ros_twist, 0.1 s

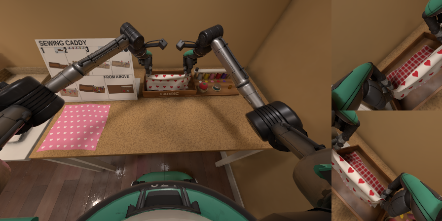R 626 -135 925, -9 0 -100, 97 23 -9, 0, tips 15 31 124, 22 45 124, 6 44 124, -11 43 56, -22 42 51. L 628 66 928, -8 1 -100, -99 13 8, 0, tips 16 -28 123, 22 -42 123, 5 -40 121, -10 -43 56, -22 -42 51. Base. Camera 126 -3 1294, 57 -2 -82, -4 -100 0

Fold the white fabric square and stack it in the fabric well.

right_twist: {linear: {x: 0.029, y: -0.003, z: -0.034}, angular: {x: 0.00, y: -0.05, z: 0.03}}
right_gripper: {position: 0.000}
right_thumb: {thumb_x: 0.000, thumb_y: 0.000, thumb_z: 0.000}
right_index: {index_x: 0.000, index_y: 0.000, index_z: 0.000}
right_middle: {middle_x: 0.000, middle_y: 0.000, middle_z: 0.000}
right_ring: {ring_x: 0.000, ring_y: 0.000, ring_z: 0.000}
right_little: {little_x: 0.000, little_y: 0.000, little_z: 0.000}
left_twist: {linear: {x: 0.034, y: 0.000, z: -0.031}, angular: {x: 0.00, y: -0.10, z: 0.00}}
left_gripper: {position: 0.000}
left_thumb: {thumb_x: 0.000, thumb_y: 0.000, thumb_z: 0.000}
left_index: {index_x: 0.000, index_y: 0.000, index_z: 0.000}
left_middle: {middle_x: 0.000, middle_y: 0.000, middle_z: 0.000}
left_ring: {ring_x: 0.000, ring_y: 0.000, ring_z: 0.000}
left_little: {little_x: 0.000, little_y: 0.000, little_z: 0.000}
cmd_vel: {linear: {x: 0.000, y: 0.000}, angular: {z: 0.00}}
